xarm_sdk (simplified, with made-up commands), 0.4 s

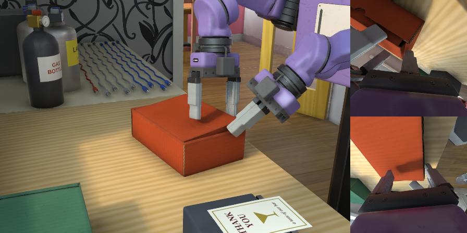R 549 -4 829, 12 18 -98, -99 6 -12, 84. L 548 64 814, 64 -33 -69, 3 91 -41, 0. Base. Camera 1050 607 1119, -51 -78 -36, -84 55 0
right.set_servo_cartesian([549.1, -4.3, 828.7, -173.3, 10.6, -92.0])
right.set_gripper_position(762)
left.set_servo_cartesian([547.5, 64.3, 813.7, -149.1, 36.5, -162.1])
left.set_gripper_position(0)
base.move(0.0, 0.0, 0.0)

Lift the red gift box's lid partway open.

right.set_servo_cartesian([551.0, -4.0, 822.8, -173.3, 10.7, -91.9])
left.set_servo_cartesian([547.8, 64.7, 804.3, -149.7, 36.0, -162.5])
